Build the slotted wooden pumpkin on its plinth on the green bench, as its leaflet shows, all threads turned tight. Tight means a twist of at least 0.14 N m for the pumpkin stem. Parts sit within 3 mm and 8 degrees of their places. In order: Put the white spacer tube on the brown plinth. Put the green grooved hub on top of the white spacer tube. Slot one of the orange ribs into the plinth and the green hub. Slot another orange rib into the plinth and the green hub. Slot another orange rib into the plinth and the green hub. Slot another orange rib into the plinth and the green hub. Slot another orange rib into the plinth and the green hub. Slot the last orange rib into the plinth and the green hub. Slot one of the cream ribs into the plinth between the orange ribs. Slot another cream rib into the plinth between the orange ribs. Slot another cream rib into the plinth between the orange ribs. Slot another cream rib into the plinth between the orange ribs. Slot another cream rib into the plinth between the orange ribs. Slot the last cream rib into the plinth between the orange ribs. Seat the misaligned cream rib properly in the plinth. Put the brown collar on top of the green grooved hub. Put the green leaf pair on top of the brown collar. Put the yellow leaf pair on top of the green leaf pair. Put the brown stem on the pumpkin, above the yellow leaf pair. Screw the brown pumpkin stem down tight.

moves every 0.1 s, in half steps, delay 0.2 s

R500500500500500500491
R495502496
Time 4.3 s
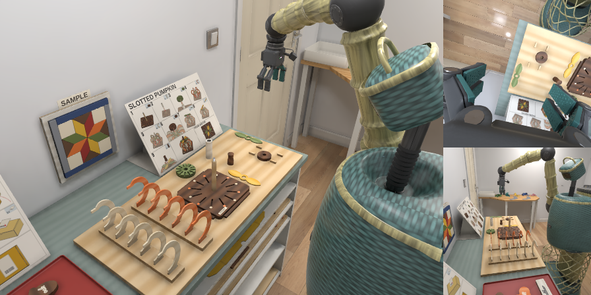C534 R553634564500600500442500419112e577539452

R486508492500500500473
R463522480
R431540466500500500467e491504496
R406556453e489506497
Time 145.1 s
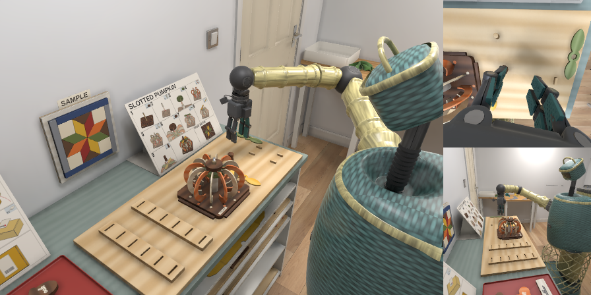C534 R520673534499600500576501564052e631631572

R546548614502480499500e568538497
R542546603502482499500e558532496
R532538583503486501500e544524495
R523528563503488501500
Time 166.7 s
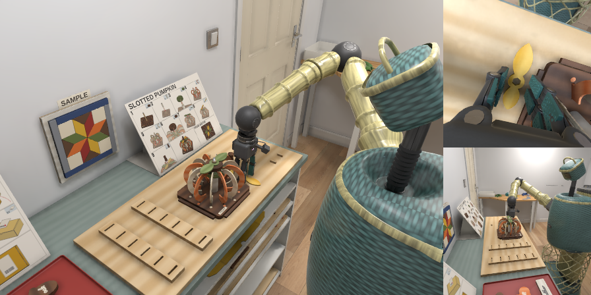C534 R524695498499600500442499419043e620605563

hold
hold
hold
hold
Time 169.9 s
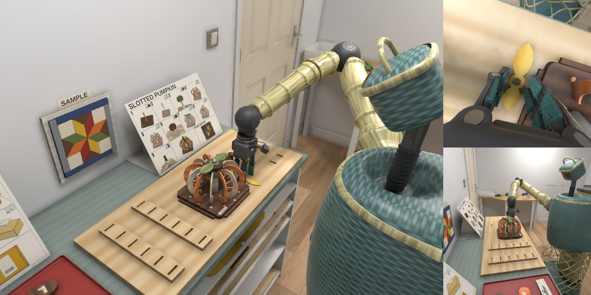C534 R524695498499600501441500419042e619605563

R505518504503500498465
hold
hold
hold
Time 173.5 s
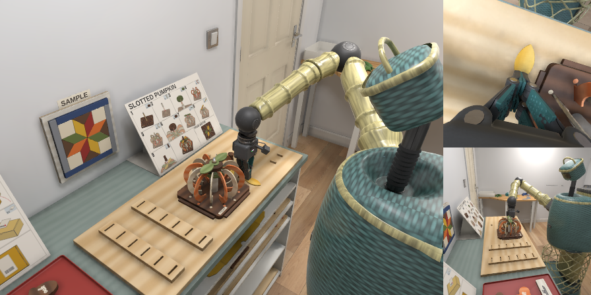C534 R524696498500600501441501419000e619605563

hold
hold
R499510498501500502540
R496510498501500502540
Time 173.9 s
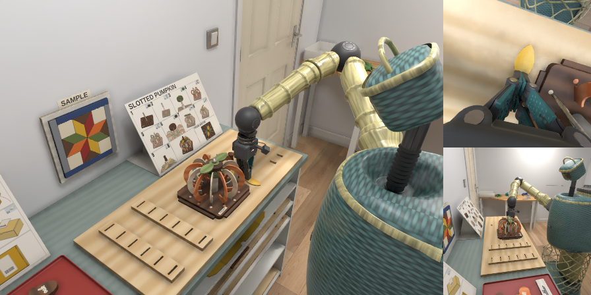C534 R524696498500600501441501419000e619604563

R497510499500500500540e496512505
R500514500500500500531e497514506
Re499506503
hold
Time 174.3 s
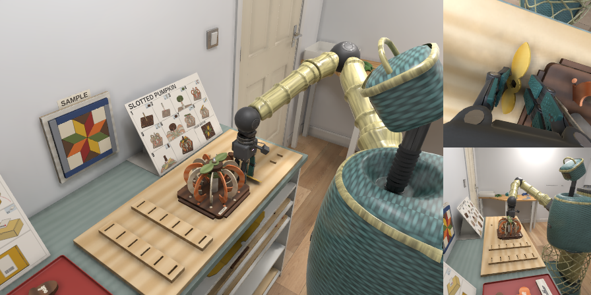C534 R524696498500600501441501419048e619605563

hold
hold
hold
R500496500
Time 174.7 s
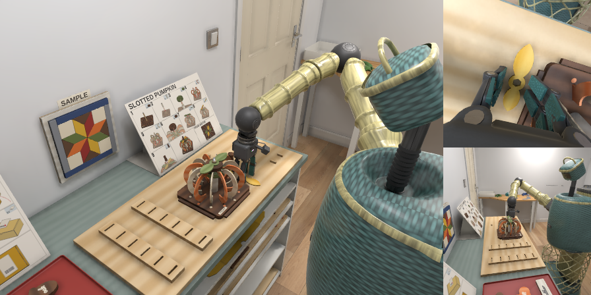C534 R524696498499600500441500419052e620606564

R500482500
R500470500
R500468500
R500480500
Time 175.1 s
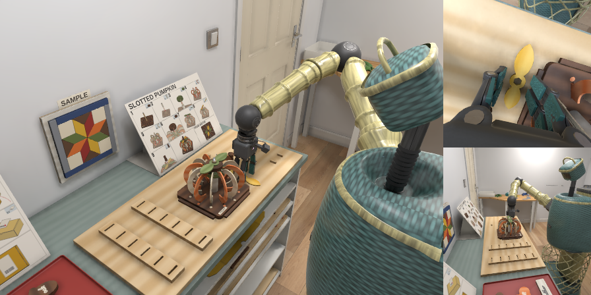C534 R524693498500600501441500419052e620605563

hold
R499500498
hold
R499500498500500500488
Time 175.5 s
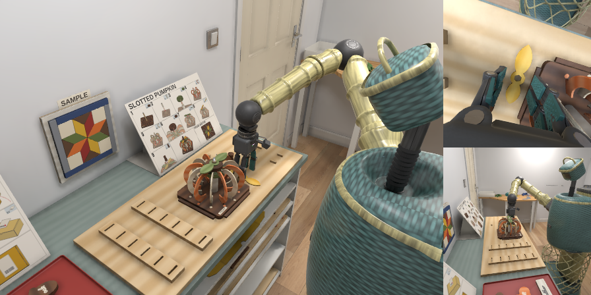C534 R524690498500600501441501419052e621602562

R500500500
hold
hold
hold
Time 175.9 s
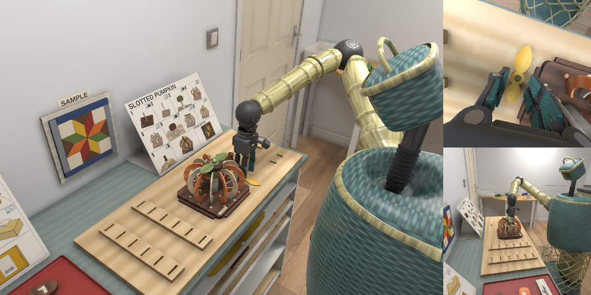C534 R524690498500600501441501419040e621602562

R500504500
R500508500
R499514498e495514507
R499522498e493516508
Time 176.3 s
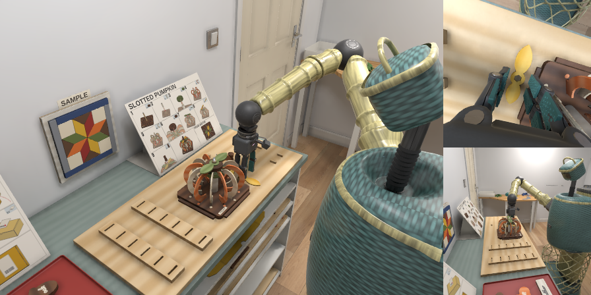C534 R524691498500600501441501419040e621602562

R500526500
R500524500
R500516500
R500510500
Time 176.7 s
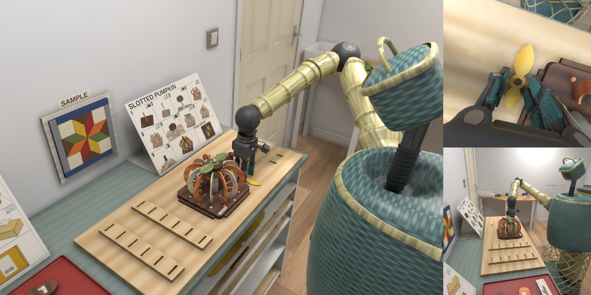C534 R524695498500600501441501419040e619605563

hold
hold
R499504498500500500460
hold
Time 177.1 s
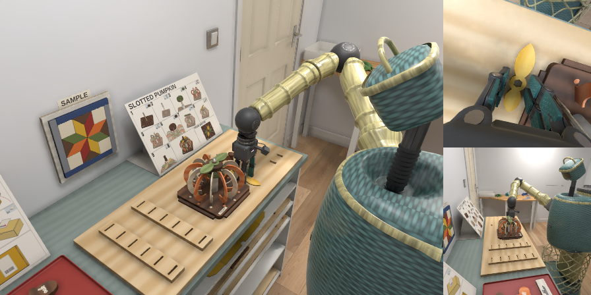C534 R524697498500600501441501419040e619605564

hold
hold
hold
hold
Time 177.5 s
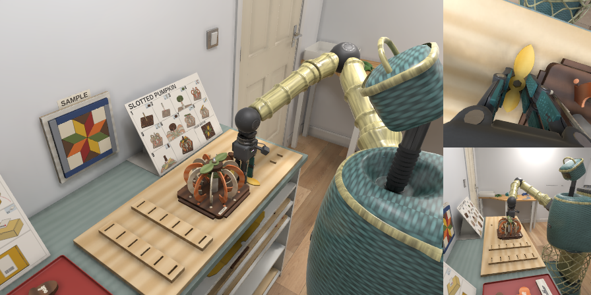C534 R524697498500600501441500419030e619606564

R500484500
R500456500
R499414498e523472489
R499384498e529466486
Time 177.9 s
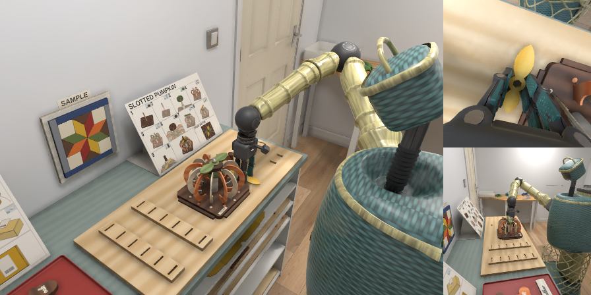C534 R524694499500600501441501419030e620605563

R495370496499504498500e522456478
R483372487499510498500e503446470
R451392459500524500500e458430455
R419418432500542500500e415420441
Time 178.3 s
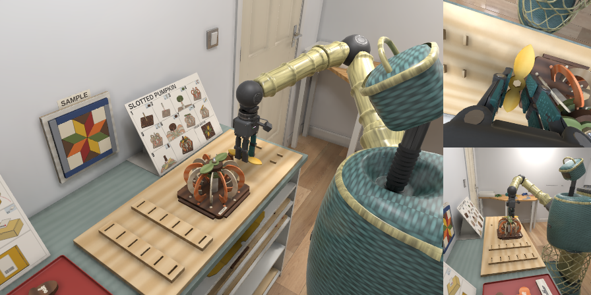C534 R523669498499600501439500420030e625597560

R401456417502550499500e389424433
R403488418500550500500e389438433
R423506436498542501500e413458446
R450508458499528503500e442478464
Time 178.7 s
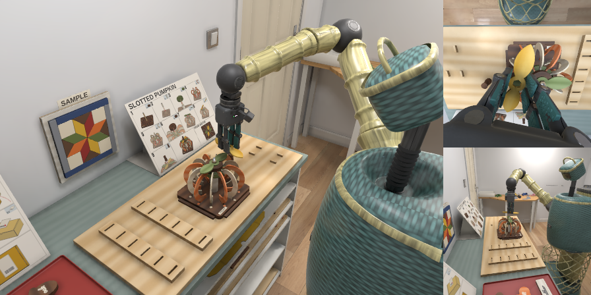C534 R506655483501600502418502443030e609581548

R476506479499514503500e474492483
R491504493
hold
hold
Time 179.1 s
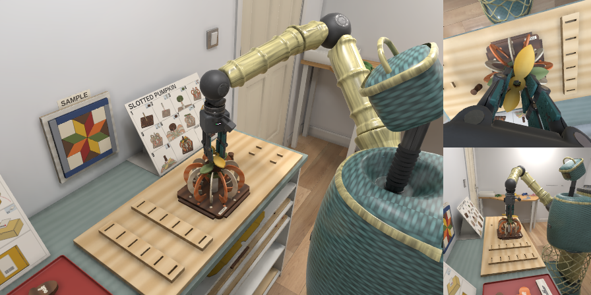C534 R497656475500600501409501459030e595575539

hold
R502502499
R500506500
R500512500501498502500
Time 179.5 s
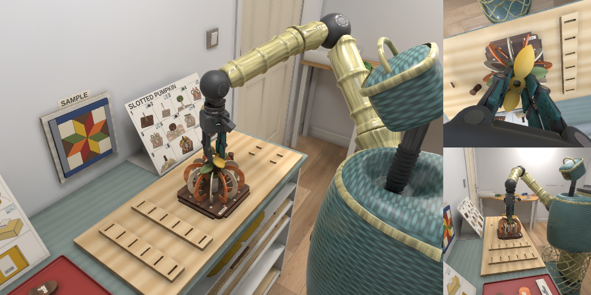C534 R496656475500600501409500459030e595575539

R500516500
R500518500
R500518500
R499518498
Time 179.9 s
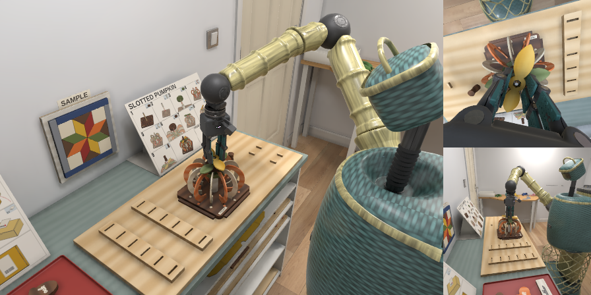C534 R497659475499600501409500458030e595575539

R501518497
R501514497e494508506
R501516497
hold
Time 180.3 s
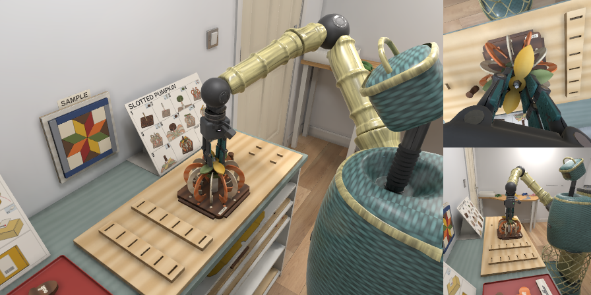C534 R497662476499600502409500458030e594576539

hold
R501510497500500500514
hold
hold
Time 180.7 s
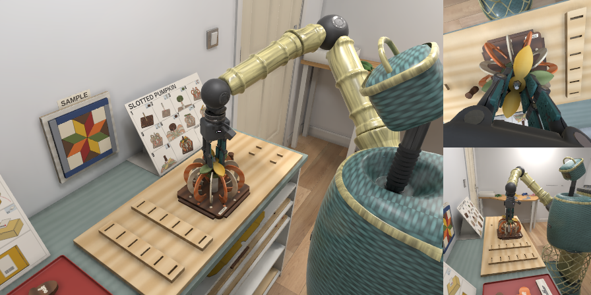C534 R496662476499600502409500458030e594576540

hold
hold
hold
R500498500
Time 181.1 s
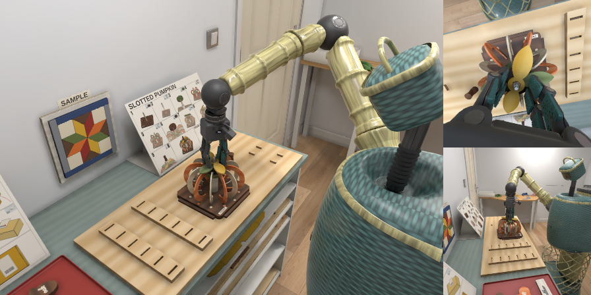C534 R497663475499600501409499458043e594577540

R501486502
R501470506502496499503
R506458515500488500507e519502509
R515462542500468500500e537524532
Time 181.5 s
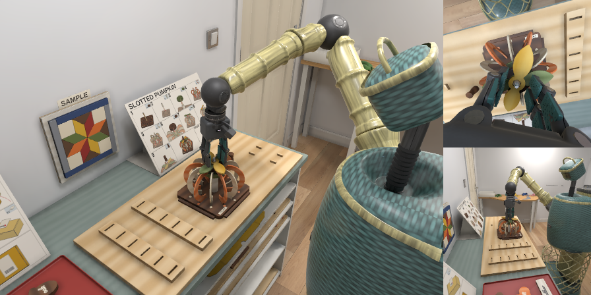C534 R497661476499600502409500458044e594576540

R525472574502446499500e551540547
R530484591501434497500e558554556
R533496596501428497500e562562559
R534516598502424499500e561570557
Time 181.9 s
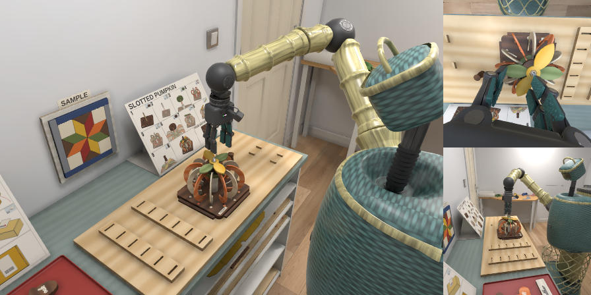C534 R501653487499600502426500432050e602580546

R533534601502424499500e559572554
R533560601502426499500e557578550
R531578593502432499500e550578542
R525586567502450499500e534566531
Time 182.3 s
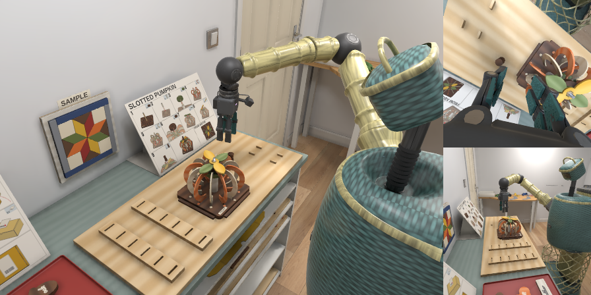C534 R508658509499600501475501403050e616595558

R516582539502468499500e518550522
R506564515e505530513
R502542503503496501500e499516505
R500520500
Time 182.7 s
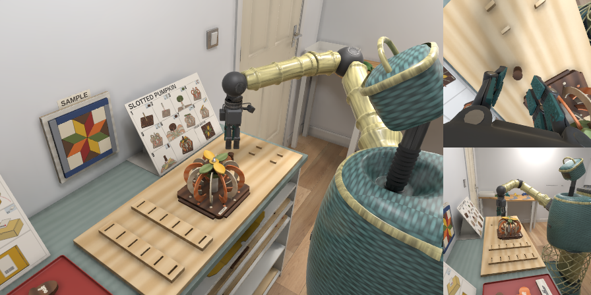C534 R513676522499600501508501400050e624610566

hold
hold
hold
R498508497
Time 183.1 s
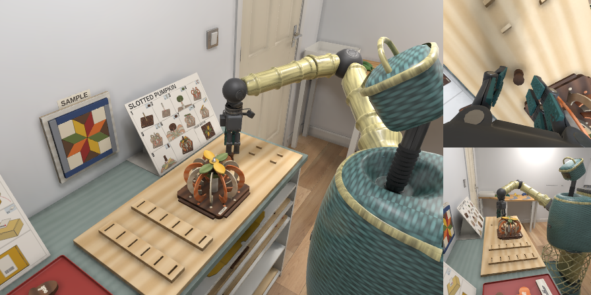C534 R513680523499600502509502400051e624612567

R497520495500500500494
R496534493
R496546493500500500488
R498550497e488522507
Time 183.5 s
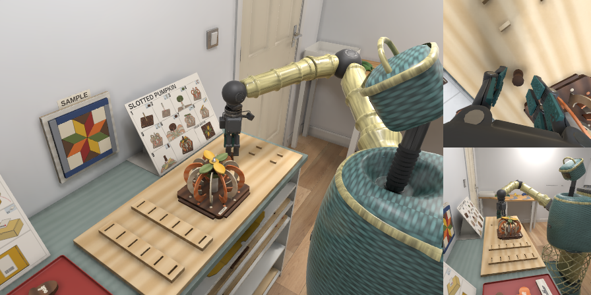C534 R512683522499600502509502400046e624613567

R499550498e491524508
R500538500e493516504
R500524500500500500500e497510502
R501510497
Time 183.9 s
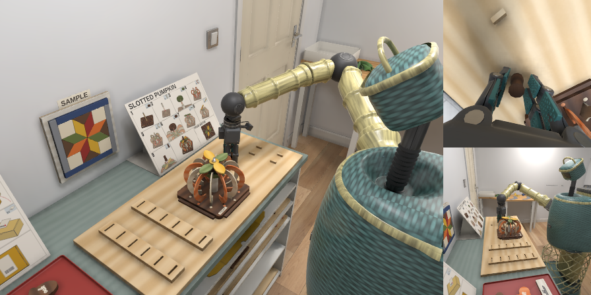C534 R512694521499600502509502400038e621616568

R501502497500500500497
R500500500
R500500500500500500464
hold
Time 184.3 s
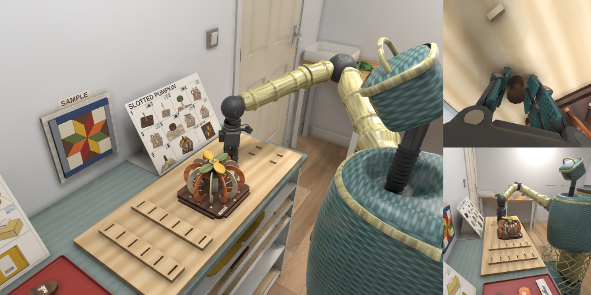C534 R512696521499600502509502400035e621618568

hold
hold
hold
hold
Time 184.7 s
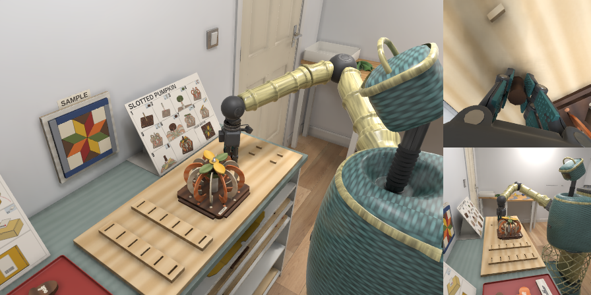C534 R512696521499600502509502400023e621618568

R499482498
R498462497500496500500
R495428487500482500500e499476491
R489400474502468499500e493466488
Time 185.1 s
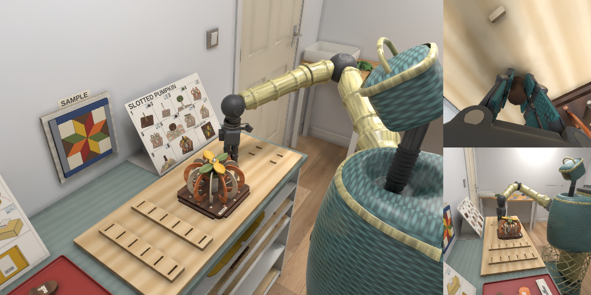C534 R512693521499600502509502400023e621617568

R484388456501446497500e478456483
R479388440501424497500e465456479
R475390433501412497500e457460479
R476404431501410497500e450466478
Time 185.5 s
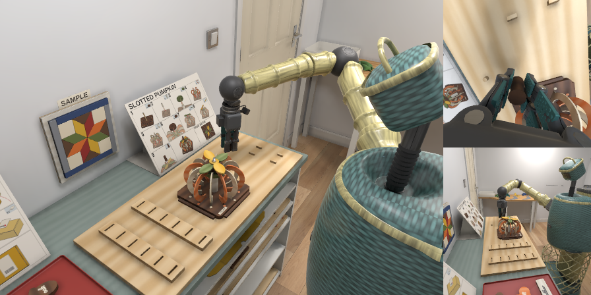C534 R510672514499600502541502409023e619610565

R475438429499408498500e443480482
R474470427499406498500e439494487
R474492427499406498500e436504489
R475500429499408498500e436510489
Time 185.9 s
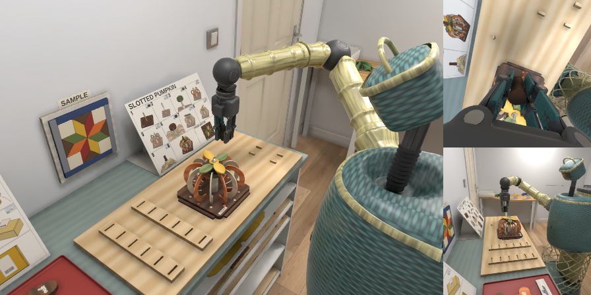C534 R504654499499600502590502456023e609603561

R476500431500410500500e436514489
R478502434500414500500e437514488
R481504444499428498500e446512487
R485504458499446498500e459510489
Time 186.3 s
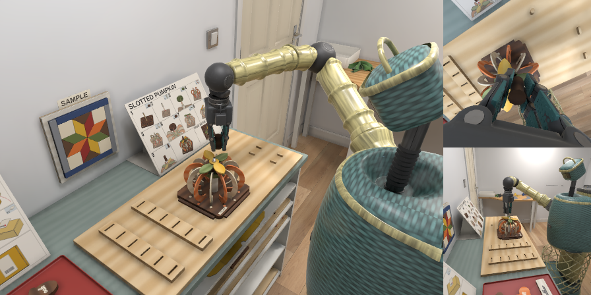C534 R499654483499600502597500524023e594604558

R491506477500468500500e476510495
R497506490500486500500
R501506497
hold
